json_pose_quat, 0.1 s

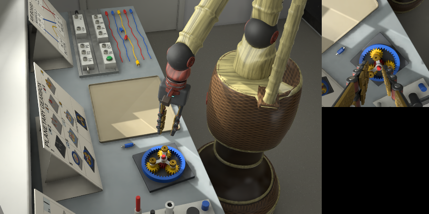R 337 448 159, 8 11 -99, -98 18 -6, 30. Base. Camera 265 1357 1085, 8 -73 -67, -99 -14 4
{"arm": {"position": [0.337, 0.448, 0.159], "rotation": [0.066, -0.641, 0.764, 0.018], "gripper": 0.030}, "base": [0.000, 0.000, 0.000]}

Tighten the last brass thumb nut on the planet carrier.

{"arm": {"position": [0.333, 0.441, 0.197], "rotation": [0.117, -0.712, 0.692, 0.020], "gripper": 0.070}}
